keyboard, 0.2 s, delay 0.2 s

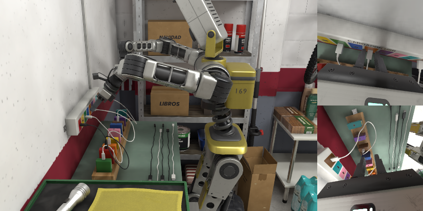R -164 436 1400, 0 98 -17, 100 0 -2, 27. L -299 477 1231, -65 76 1, 2 0 100, 26. Base. Camera 703, 0 35 93, 100 0 0

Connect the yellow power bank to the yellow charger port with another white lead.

L> d24 r24 s3 i1 q3 l1
